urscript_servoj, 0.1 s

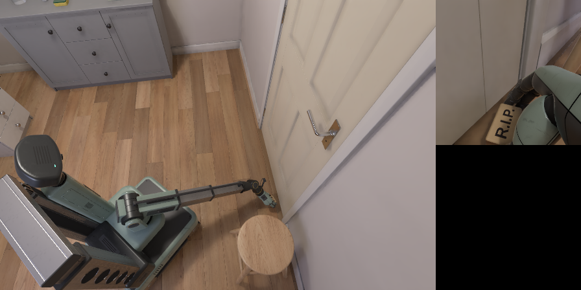R joints 31 66 200 202 125 47 -53, 729 -535 46, 44 -26 -86, -44 -90 5, 52, tips 16 15 125, 23 82 125, 6 81 125, -10 40 60. Torso joints 25. Camera 100 -618 1764, 38 35 -86, 63 -78 -4
servoj([0.5422, 1.1517, 0.200, 0.202, 2.1819, 0.8164, -0.9173])
rq_move(118)
set_thumb([0.016, 0.015, 0.125])
set_index([0.023, 0.082, 0.125])
set_middle([0.006, 0.081, 0.125])
set_ring([-0.010, 0.040, 0.060])
set_torso([0.025])

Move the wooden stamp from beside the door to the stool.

servoj([0.5416, 1.1576, 0.199, 0.200, 2.1858, 0.8204, -0.9232])
rq_move(157)
set_thumb([0.018, 0.051, 0.114])
set_index([0.022, 0.065, 0.123])
set_middle([0.006, 0.061, 0.120])
set_ring([-0.010, 0.041, 0.058])
